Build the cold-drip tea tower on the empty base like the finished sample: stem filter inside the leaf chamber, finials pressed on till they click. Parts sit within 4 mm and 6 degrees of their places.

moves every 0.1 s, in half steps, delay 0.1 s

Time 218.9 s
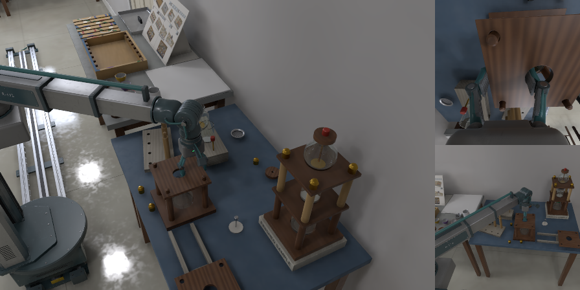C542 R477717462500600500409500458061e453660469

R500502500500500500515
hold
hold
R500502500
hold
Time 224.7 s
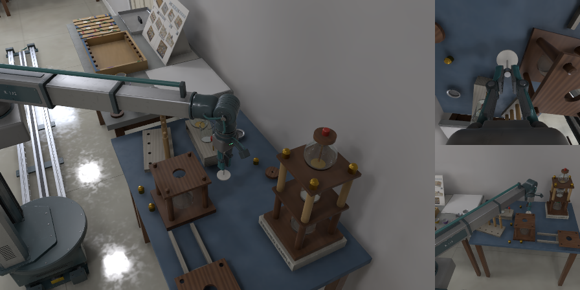C542 R502712472497600503425500434013e478656478

R467462625498476498500
R467464627498478498500
R467468627498480498500
R467474628497484496500
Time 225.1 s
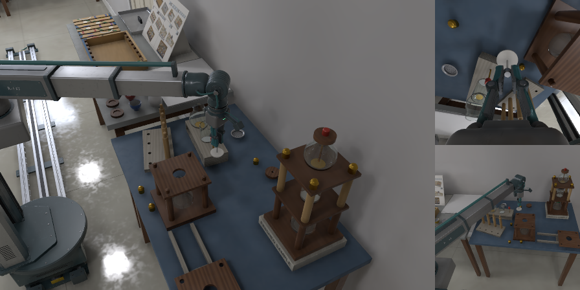C542 R496706493498600501435500424013e471650498

R469478630499486496500
R469484628500490498500
R471492626
R475502611500496500500
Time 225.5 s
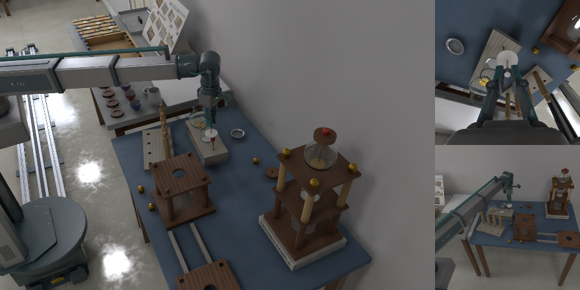C542 R490702515500600500442500419013e465647518

R481514586
R488518556
R494514527
R498506510
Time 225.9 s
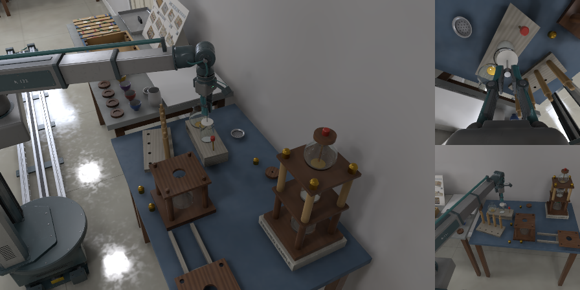C542 R487704529500600500443500418013e462650528

hold
hold
hold
R500510498
R500520498
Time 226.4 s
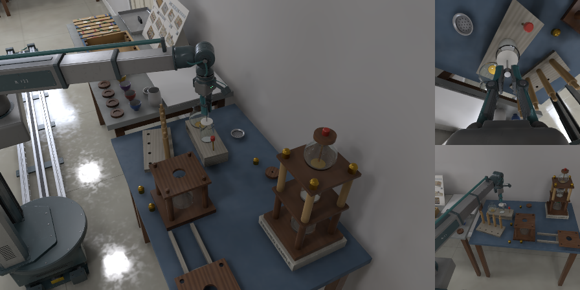C542 R487705530500600500443500418013e462650528

R500532498
R500536500
R500548500
R500558500
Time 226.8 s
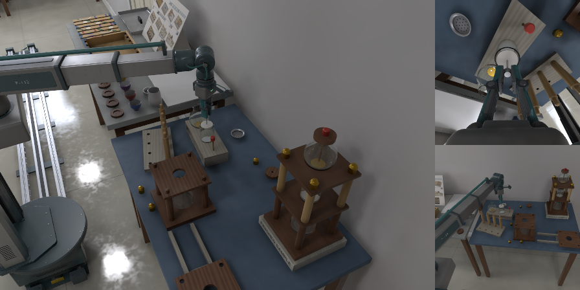C542 R487710529500600500443500418013e462655528

R500566500
R500566500
R500556500
R500540500
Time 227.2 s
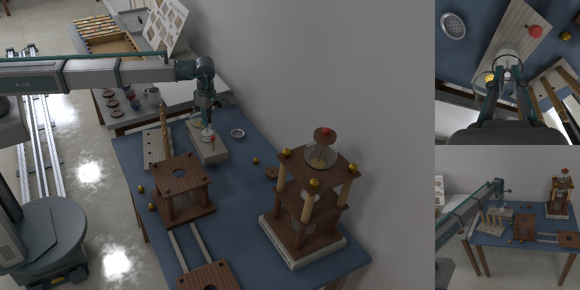C542 R487721529500600500443500418013e462665528

R500522500
hold
R500502500
hold
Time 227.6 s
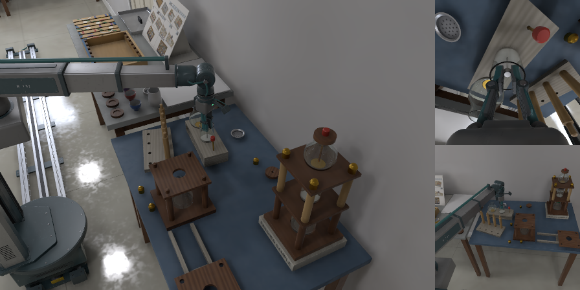C542 R487724529500600500443500418013e462667528

hold
R500502500500500500510
R500502500500500500506
hold
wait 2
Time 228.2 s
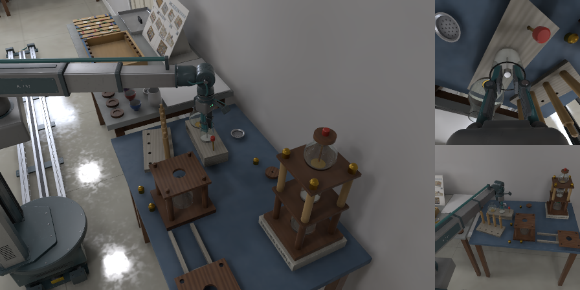C542 R487725529500600500443500418019e462667528

hold
R500490500
R500472500
R500460500
R500456500
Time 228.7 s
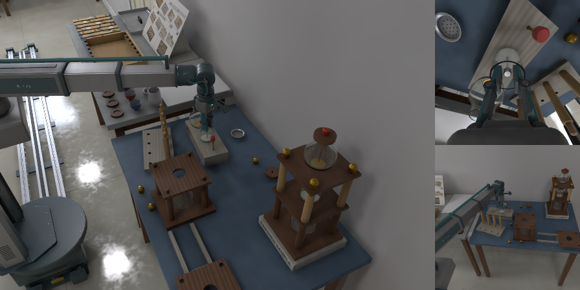C542 R487722529500600500443500418019e462664528

R500466500
hold
hold
R500498500
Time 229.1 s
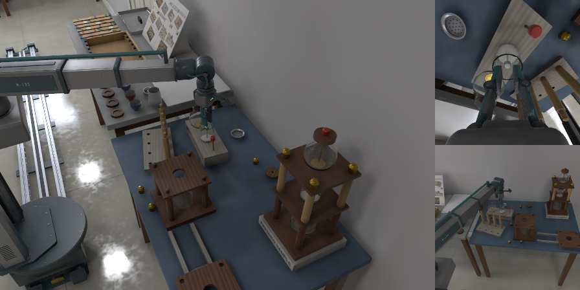C542 R487717529500600500443500418019e462660528

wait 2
R500500500500500500540
R500500500500500500540
R500500500500500500540
R500500500500500500540
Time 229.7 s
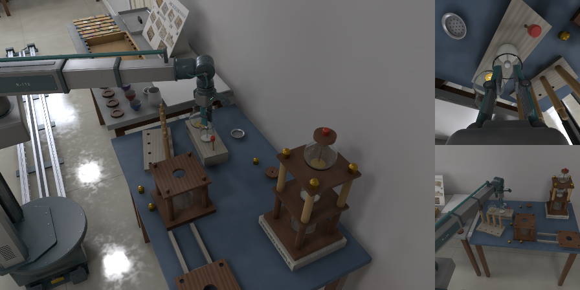C542 R487717529500600500443500418027e462660528

R500500500500500500540
R500500500500500500537
hold
hold
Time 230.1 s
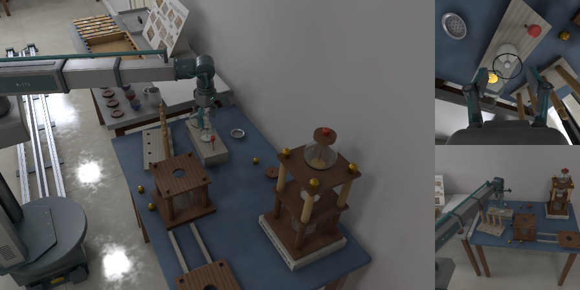C542 R487717529500600500443500418077e462660528

hold
hold
R500512500
R500534500
R500550500502500500500
